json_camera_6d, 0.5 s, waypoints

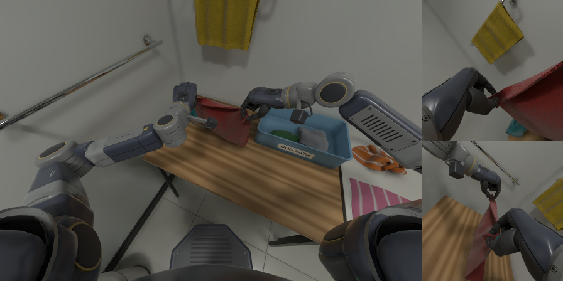R 124 -84 492, -26 44 86, -77 -63 9, 0, tips 17 39 123, 17 56 124, 7 45 63, -10 43 56, -22 42 51. L -63 -164 549, 7 -14 99, -8 99 14, 0, tips 14 -39 123, 17 -56 125, 7 -45 63, -10 -43 56, -22 -42 51. Base. Head 0 52. Camera 617, 0 -61 -79
{"right": {"position": [0.124, -0.084, 0.492], "rotation": [-0.577, 0.645, -0.501, -0.774, -0.627, 0.086], "gripper": 0.000, "thumb": [0.017, 0.039, 0.123], "index": [0.017, 0.056, 0.124], "middle": [0.007, 0.045, 0.063], "ring": [-0.010, 0.043, 0.056], "little": [-0.022, 0.042, 0.051]}, "left": {"position": [-0.063, -0.164, 0.549], "rotation": [0.994, 0.092, -0.061, -0.083, 0.986, 0.145], "gripper": 0.000, "thumb": [0.014, -0.039, 0.123], "index": [0.017, -0.056, 0.125], "middle": [0.007, -0.045, 0.063], "ring": [-0.010, -0.043, 0.056], "little": [-0.022, -0.042, 0.051]}, "base": [0.000, 0.000, 0.000], "head": [0.000, 0.908]}

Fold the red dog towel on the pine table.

{"right": {"position": [0.107, -0.126, 0.435], "rotation": [-0.527, 0.669, -0.525, -0.783, -0.622, -0.007], "gripper": 0.001, "thumb": [0.016, 0.044, 0.121], "index": [0.017, 0.051, 0.122], "middle": [0.007, 0.045, 0.063], "ring": [-0.011, 0.042, 0.056], "little": [-0.022, 0.041, 0.051]}, "left": {"position": [-0.091, -0.186, 0.480], "rotation": [0.999, 0.033, -0.019, -0.026, 0.962, 0.271], "gripper": 0.000, "thumb": [0.016, -0.046, 0.121], "index": [0.018, -0.048, 0.121], "middle": [0.007, -0.046, 0.063], "ring": [-0.010, -0.043, 0.056], "little": [-0.021, -0.042, 0.051]}, "base": [0.000, 0.000, 0.000], "head": [0.001, 0.908]}
